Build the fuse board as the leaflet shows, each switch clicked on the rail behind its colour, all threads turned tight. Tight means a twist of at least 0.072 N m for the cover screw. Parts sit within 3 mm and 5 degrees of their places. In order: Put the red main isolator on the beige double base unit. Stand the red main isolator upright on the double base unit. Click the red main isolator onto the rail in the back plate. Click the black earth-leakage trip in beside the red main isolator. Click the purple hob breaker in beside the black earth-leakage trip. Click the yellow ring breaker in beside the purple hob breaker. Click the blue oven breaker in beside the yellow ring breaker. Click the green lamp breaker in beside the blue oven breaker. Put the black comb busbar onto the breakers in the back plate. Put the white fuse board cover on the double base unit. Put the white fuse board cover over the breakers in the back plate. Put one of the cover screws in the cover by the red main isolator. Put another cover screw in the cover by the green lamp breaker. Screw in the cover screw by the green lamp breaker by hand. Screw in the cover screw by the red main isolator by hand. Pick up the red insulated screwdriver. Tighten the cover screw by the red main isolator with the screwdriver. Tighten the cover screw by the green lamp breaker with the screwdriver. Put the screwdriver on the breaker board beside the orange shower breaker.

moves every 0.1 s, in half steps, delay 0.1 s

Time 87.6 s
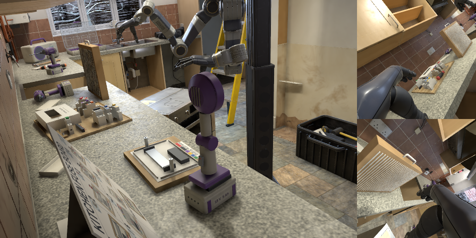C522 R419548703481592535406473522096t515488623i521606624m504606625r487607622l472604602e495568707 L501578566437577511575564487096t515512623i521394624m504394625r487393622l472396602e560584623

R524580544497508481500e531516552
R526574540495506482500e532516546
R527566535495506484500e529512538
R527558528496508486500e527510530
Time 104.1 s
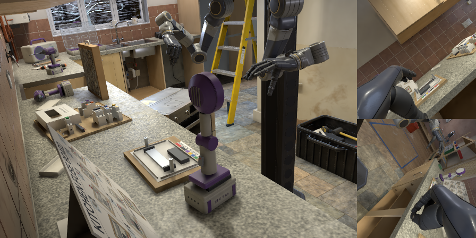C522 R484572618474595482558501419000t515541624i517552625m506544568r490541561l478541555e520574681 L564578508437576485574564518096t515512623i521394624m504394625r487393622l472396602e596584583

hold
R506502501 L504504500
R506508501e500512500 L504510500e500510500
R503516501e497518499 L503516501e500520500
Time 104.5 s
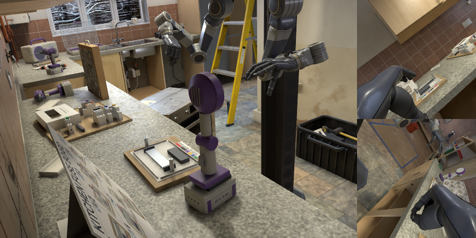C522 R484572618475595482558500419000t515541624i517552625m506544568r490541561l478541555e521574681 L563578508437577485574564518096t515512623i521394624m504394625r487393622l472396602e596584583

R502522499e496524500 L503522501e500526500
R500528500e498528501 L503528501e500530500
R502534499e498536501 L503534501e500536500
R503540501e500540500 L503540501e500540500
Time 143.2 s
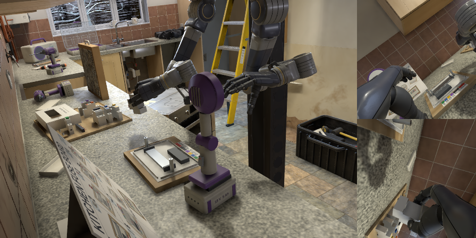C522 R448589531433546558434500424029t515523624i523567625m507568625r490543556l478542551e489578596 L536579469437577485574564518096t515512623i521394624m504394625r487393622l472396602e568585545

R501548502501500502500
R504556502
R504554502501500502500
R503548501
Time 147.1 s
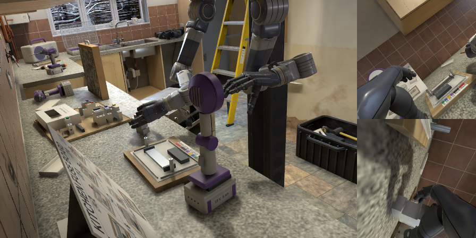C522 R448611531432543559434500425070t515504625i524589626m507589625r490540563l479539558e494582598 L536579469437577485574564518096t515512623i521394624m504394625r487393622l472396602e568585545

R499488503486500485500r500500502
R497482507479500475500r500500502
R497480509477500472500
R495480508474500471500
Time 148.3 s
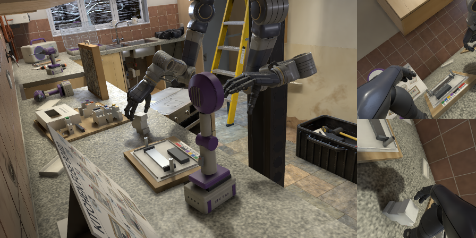C522 R447603533472593524434500424070t515504625i524589626m507589625r490540566l479539559e499585609 L536579469437576485574564518096t515512623i521394624m504394625r487393622l472396602e568585545

R494496506475500473500
R495498508475500473500
R495498508475500473500
R496498505474500471500
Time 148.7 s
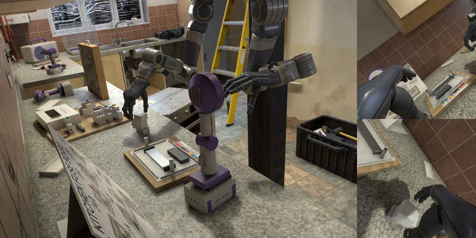C522 R446603533493600506435500424070t515504625i524589626m507589625r490540566l479539559e500585611 L536579469437577485574564518096t515512623i521394624m504394625r487393622l472396602e568585545

R496500505476500470500
R495500508477500472500e496498512
R495500508475500473500
R496502505475500473500
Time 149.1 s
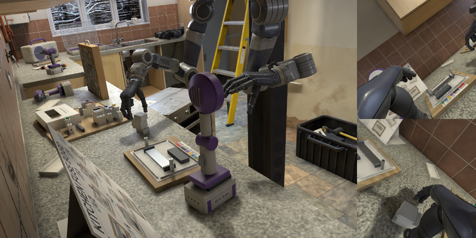C522 R446603533515598487435500424070t515504625i524589626m507589625r490540566l479539559e500585613 L536579469437577485574564518096t515512623i521394624m504394625r487393622l472396602e568585545

R496506505477500472500
R497510507477500472500
R497518507475502473500
R498524504475502473500
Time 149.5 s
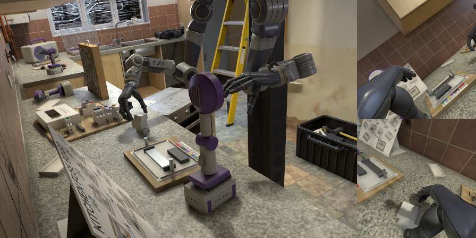C522 R446604534535589470435500424070t515504625i524589626m507589625r490540566l479539559e501585615 L536579469437577485574564518096t515512623i521394624m504394625r487393622l472396602e568585545

R498528504474500471500
R499526506479500475500
R498514504490500488500
R501502502
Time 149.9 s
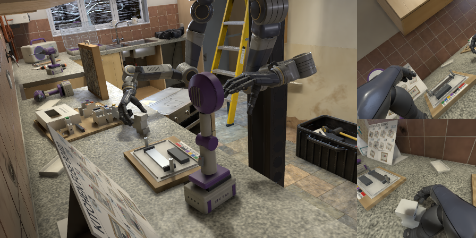C522 R445609534550575457434500424070t515504625i524589626m507589625r490540566l479539559e502586615 L536579469437577485574564518096t515512623i521394624m504394625r487393622l472396602e568585545

hold
hold
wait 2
R502500499
hold
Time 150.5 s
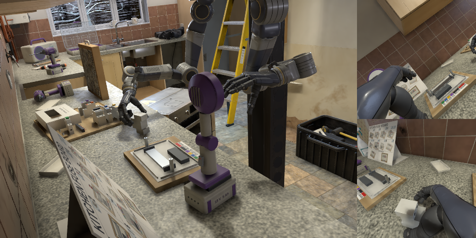C522 R445609534551574456435500424070t515504625i524589626m507589625r490540566l479539559e501586615 L536579469437577485574564518096t515512623i521394624m504394625r487393622l472396602e568585545

hold
R506506498499500498500
R508510497t500502500i500498500m500496500
R506506498499500498500t500503500i500497500m500495500
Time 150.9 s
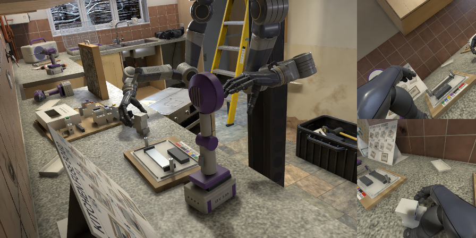C522 R446611533552573456435500424070t515504625i524589626m507589625r490540566l479539559e502586615 L536579469437577485574564518096t515512623i521394624m504394625r487393622l472396602e568585545

R503502501i500497500m500495500
Rt500503500i500497500m500495500
Rt500503500i500496500m500495500
Rt499503500m500495500
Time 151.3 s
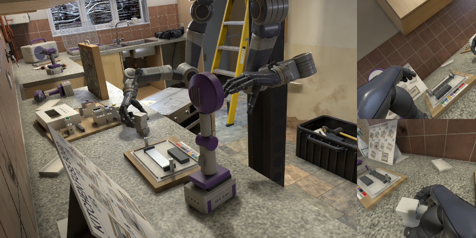C522 R446611533552573456435500424061t516508625i524585626m506583626r490540566l479539559e502586615 L536579469437577485574564518096t515512623i521394624m504394625r487393622l472396602e568585545

Rt499503500i500496500m500495500
Rt500503500i500496500m500495500
Rt500503500i500496500m500494500
Rt500504500i500495500m500495500
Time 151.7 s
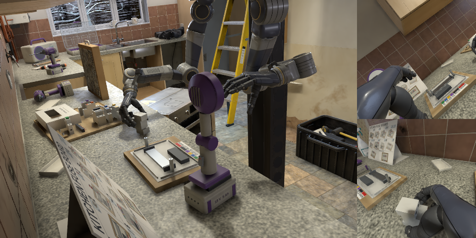C522 R446611533552573456435500424053t515511625i524581626m506577626r490540566l479539559e502586615 L536579469437577485574564518096t515512623i521394624m504394625r487393622l472396602e568585545

Rt500504500i500495500m500494500
Rt500504500i500494500m500494500
Rt500505500i500494500m500494500
Rt500505500i500494500m500499500
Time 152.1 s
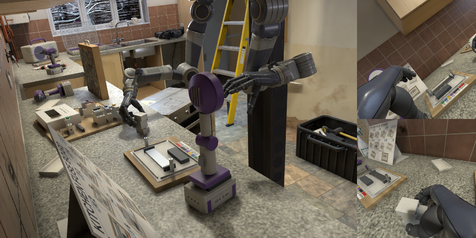C522 R446611533552573456435500424040t515516625i524574626m506569626r490540566l479539559e502586615 L536579469437577485574564518096t515512623i521394624m504394625r487393622l472396602e568585545

Rt500505500i500494500
Rt500501500i500493500
Ri500493500
Rt500508499i499496499m500496499
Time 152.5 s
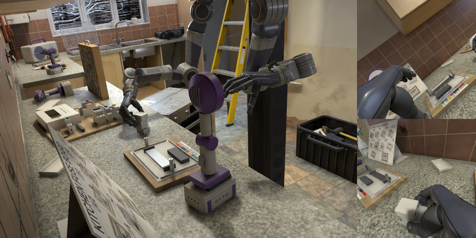C522 R446611533552573456435500424034t515519625i524568626m506569626r490540566l479539559e502586615 L536579469437577485574564518096t515512623i521394624m504394625r487393622l472396602e568585545

Rt502522495i499492497m499490497r500501498l500500498
Rt503533490i498487495m499486494r500500497
Rt503533489i498485494m499486494l501500497
Rt503533489i498483494m500484494r500500497
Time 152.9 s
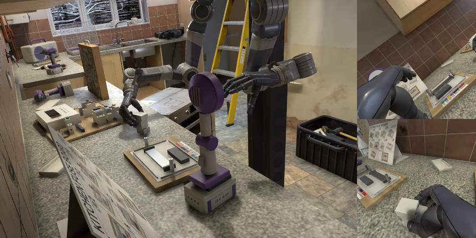C522 R446611533552573456435500424030t515522624i524566626m506567625r490540564l478539558e502586615 L536579469437577485574564518096t515512623i521394624m504394625r487393622l472396602e568585545

Rr500500497l501501498
Rr500500497l500500498
Ri497483495r500500497l500500498
hold
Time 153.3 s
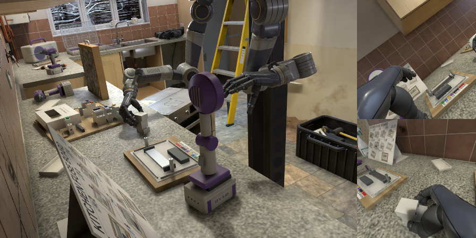C522 R446611533552573456435501424029t515522624i525566625m507567625r490540561l479540555e502586615 L536579469437577485574564518096t515512623i521394624m504394625r487393622l472396602e568585545

Rt504532489r500501497l500501498
hold
R501496502
Rr499501499l500501498
hold
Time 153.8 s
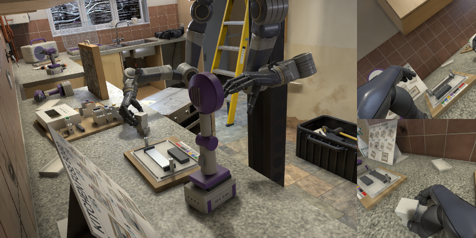C522 R446611533552573456435501424029t515522624i524566626m507567625r491541557l479541552e502586615 L536579469437577485574564518096t515512623i521394624m504394625r487393622l472396602e568585545

hold
R503476498508500512500r500502499
R505458497516500521500
R508460497521500525500
R508472497525500527500
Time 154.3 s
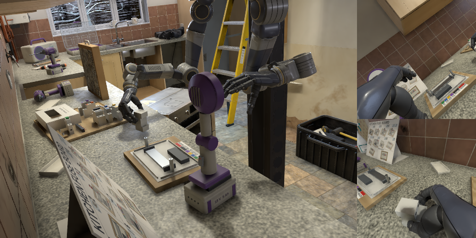C522 R446607533546579460435500424029t515522624i524566626m507567625r490543556l478542551e502586615 L536579469437577485574564518096t515512623i521394624m504394625r487393622l472396602e568585545

R505484497526500529500
R507492496524498530500
R507494496523498528500
R508496497525500527500
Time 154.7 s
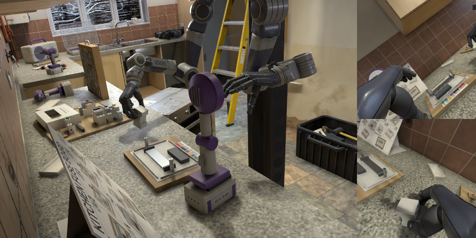C522 R447604533527593477435500424029t515522624i524566626m507567625r490543556l478542551e501586614 L536579469437577485574564518096t515512623i521394624m504394625r487393622l472396602e568585545

R508496497526500529500
R508498495524500530500
R508498495523500528500
R508498497523500528500e490496495
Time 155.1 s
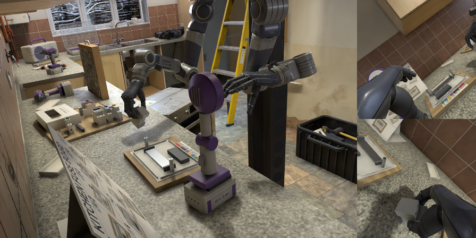C522 R447604533506600495435500424029t515522624i524566626m507567625r490543556l478542551e501586613 L536579469437577485574564518096t515512623i521394624m504394625r487393622l472396602e568585545

R505496497524500530500
R508498497526500529500
R509500496526500529500
R507502496526500529500
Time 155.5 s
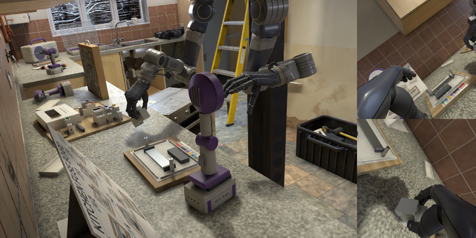C522 R447603532484598514435500424029t515522624i524567626m507567625r490543556l478542551e499585611 L536579469437577485574564518096t515512623i521394624m504394625r487393622l472396602e568585545

R507506496523500528500
R508510497523500528500
R508516497526500529500
R506518498526500529500
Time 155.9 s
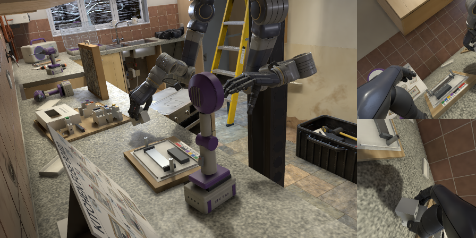C522 R448605532464588532435500424029t515522624i524567626m507567625r490543556l478542551e498584608 L536579469437577485574564518096t515512623i521394624m504394625r487393622l472396602e568585545

R505518497523498528500
R506518498522498526500
R504510500514500517500
R503502501
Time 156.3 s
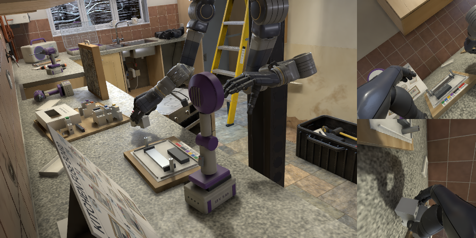C522 R448609532446571546435500424029t516522624i524567626m507567625r490543556l478542551e497584605 L536579469437577485574564518096t515512623i521394624m504394625r487393622l472396602e568585545

hold
hold
hold
hold
hold
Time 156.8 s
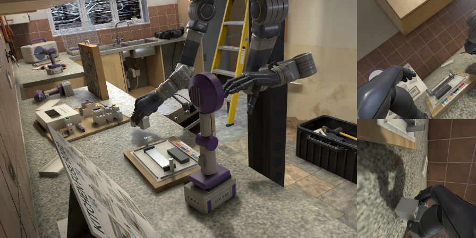C522 R448609532444568547435500424029t516522624i524567626m507567625r490543556l478542551e497584605 L536579469437577485574564518096t515512623i521394624m504394625r487393622l472396602e568585545

R502500503
hold
hold
hold
R501514502
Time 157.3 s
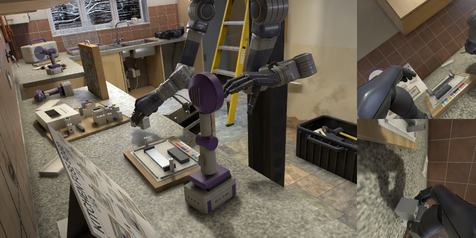C522 R448609532445568547435500424029t516522624i524567626m507567625r490543556l478542551e497584605 L536579469437577485574564518096t515512623i521394624m504394625r487393622l472396602e568585545

R501528502
R501526502
R501518502
R503508501
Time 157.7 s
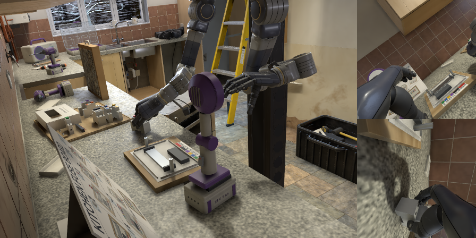C522 R448614532445568548435500424029t516522624i524567626m507567625r490543556l478542551e498584605 L536579469437577485574564518096t515512623i521394624m504394625r487393622l472396602e568585545

R503502501t503525493i498487496m499487495
Rt501509499i499495499m499496499
Rt500499500i500501500m500501500
Rt500498500i500502500m500502500
Rt500498500i500503500m501503500
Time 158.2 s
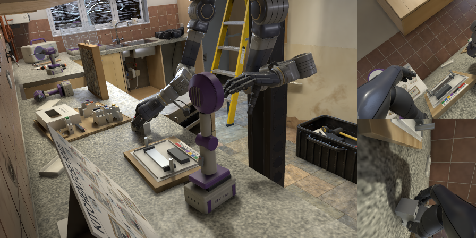C522 R448615532444568547435500424032t515520625i524567626m507567626r490543556l478542551e499584605 L536579469437576485574564518096t515512623i521394624m504394625r487393622l472396602e568585545

Rt501497500i500504500m500504500
Rt500491500i500512500m500512500r500498503l500499504
Rt500489500i500516500m499515500r500499503l500499503
Rr500498506l501498505
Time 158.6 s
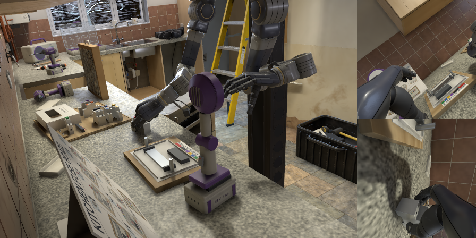C522 R448615532445568547435500424043t516516625i524574626m507574626r490543557l478541551e499585605 L536579469437577485574564518096t515512623i521394624m504394625r487393622l472396602e568585545

Ri500506499r500499503l500500503
Rt500499500l500500503
Rr500500502l500500503
Rl500500502
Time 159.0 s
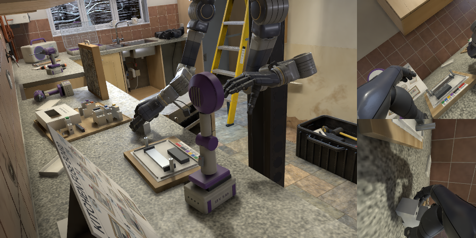C522 R448615532445568547435500424063t515508625i524586625m506585626r490541561l478540557e499585605 L536579469437577485574564518096t515512623i521394624m504394625r487393622l472396602e568585545

Rr500500502
Rr500500502l501500501
Rr500500502
hold
R501496502r500499501l500499501
R504476500
R508452497499500498500e480492491
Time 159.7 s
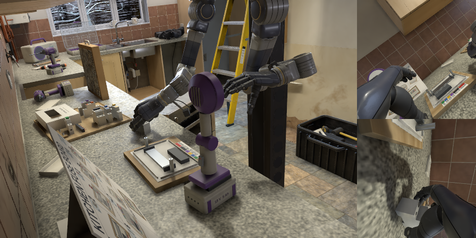C522 R448615532444568547435500424063t515508625i524586625m506585626r490541565l479540559e499585605 L536579469437577485574564518096t515512623i521394624m504394625r487393622l472396602e568585545

R508444497495494492500
R504444500490486485500
R500454504485480481500
R497464509483478478500
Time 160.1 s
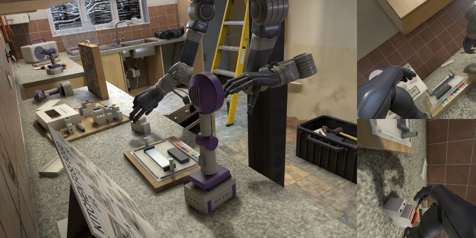C522 R449604531447574542439501421063t515508625i524586625m506585626r490540566l478539560e496584606 L536579469437577485574564518096t515512623i521394624m504394625r487393622l472396602e568585545

R495468510484476475500
R495468508484476472500
R495468508486476471500
R494468506487476473500
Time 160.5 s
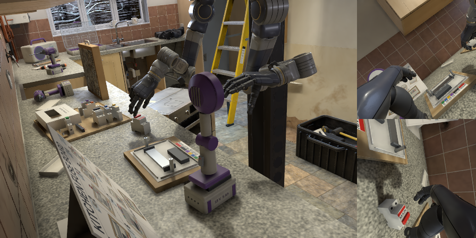C522 R449598531454585525452500412063t515508625i524586625m506585626r490540566l478539560e498585611 L536579469437576485574564518096t515512623i521394624m504394625r487393622l472396602e568585545

R494468506489478472500
R494470506490478473500
R499482506494486483500
hold
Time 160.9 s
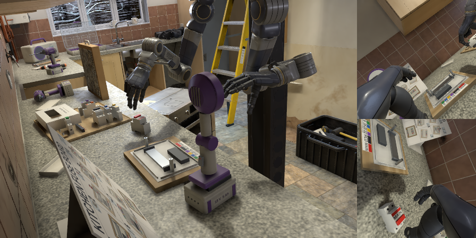C522 R448591532473596508471500404063t515508625i524586625m506585626r490540566l478539560e492582613 L536579469437577485574564518096t515512623i521394624m504394625r487393622l472396602e568585545

R503498501
hold
hold
Rt500498500i499503501m500495498
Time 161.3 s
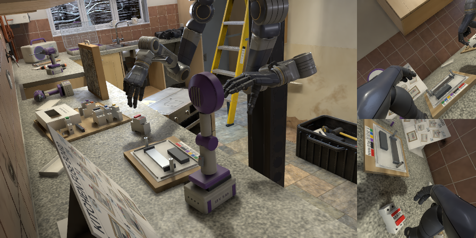C522 R448590532475597507473500404063t515508625i524586625m506585626r490540566l478539560e491582613 L536579469437576485574564518096t515512623i521394624m504394625r487393622l472396602e568585545

Rt500492500i496509501m499481489
Rt500485499i494512500m499462469
Rt500483498i494515498m500466461
Rt500488498i495511498m501481463
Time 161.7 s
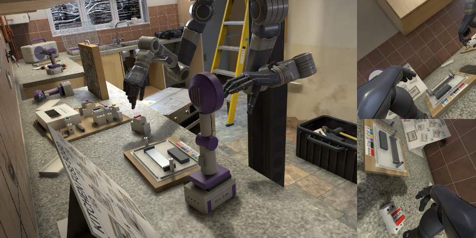C522 R448590532475597507473500404063t515497624i519597626m505554604r490540566l478539560e491582613 L536579469437577485574564518096t515512623i521394624m504394625r487393622l472396602e568585545

hold
hold
Rt500499500m500500497
Rt500501501i499499500
R501500502501486497500t500515501i499491501
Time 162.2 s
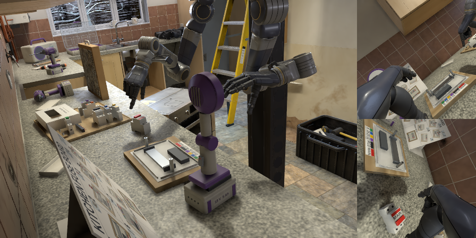C522 R448590532475597507473500404071t515488623i516604624m506543575r490540566l478539560e491582613 L536579469437577485574564518096t515512623i521394624m504394625r487393622l472396602e568585545

R500500504499466491500t500516501i500488501
R497498507498454489500t500513501i500491500
R495498508498452489500
R496498505500452488500i500493499
